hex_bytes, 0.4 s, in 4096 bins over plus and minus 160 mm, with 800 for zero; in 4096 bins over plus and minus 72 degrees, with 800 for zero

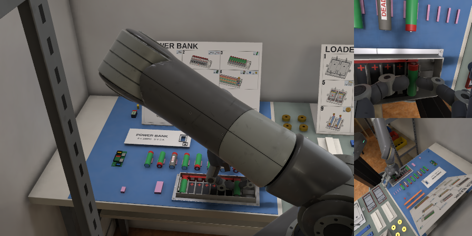R 130 836 841, 22 97 -3, 96 -22 -14, 11, tips 0 -19 158, 30 108 169, 0 15 160, -30 108 170. Base. Camera 860, -3 57 82, 100 5 0

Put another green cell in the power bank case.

80981077F7F87F67FDE6A8007B880D800800800800856818800800800800800800
